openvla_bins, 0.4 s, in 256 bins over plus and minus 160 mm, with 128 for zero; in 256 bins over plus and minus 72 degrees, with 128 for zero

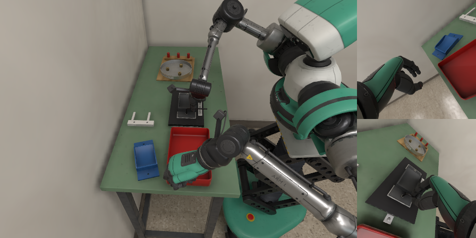R 66 -51 927, -1 69 73, 7 -73 68, 0, tips 14 39 124, 23 53 126, 6 53 125, -10 43 56, -22 41 51. L 13 167 578, 2 71 70, 100 4 -7, 21, tips 15 -29 124, 24 -65 125, 6 -64 125, -10 -40 66, -22 -39 60. Base. Camera 695, -2 -71 -71

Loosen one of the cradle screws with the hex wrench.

128 130 128 128 131 131 0 128 128 128 128 128 128 128 128 128 128 128 128 128 128 128 128 128 128 128 128 128 55 128 128 128 128 128 128 128 128 128 128 128 128 128 128 128 128 128 128
